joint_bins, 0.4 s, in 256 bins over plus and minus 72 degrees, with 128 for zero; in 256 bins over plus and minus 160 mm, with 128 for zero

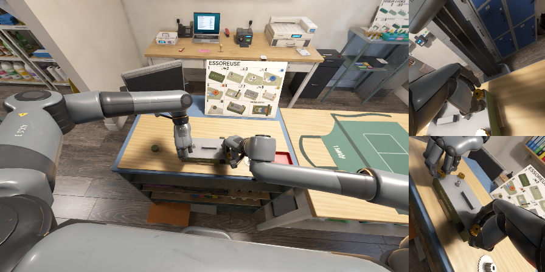R joints 42 64 -77 131 20 -55 63, 449 -68 84, -1 0 -100, 86 51 -1, 33, tips 17 22 124, 26 72 125, 6 71 124, -13 40 67. L joints 68 54 -80 99 117 -84 -109, 446 137 84, 0 -1 -100, 95 32 0, 33, tips 17 -22 123, 26 -71 125, 6 -72 125, -13 -40 67. Torso joints 745. Base. Head 6 53. Camera 124 7 642, 60 6 -80, 10 -99 0

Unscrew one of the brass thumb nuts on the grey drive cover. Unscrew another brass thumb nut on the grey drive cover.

120 98 134 120 113 65 184 88 128 128 128 128 128 128 128 128 128 128 128 128 136 114 118 130 109 104 83 88 128 128 128 128 128 128 128 128 128 128 128 128 129 128 128 128 128 128
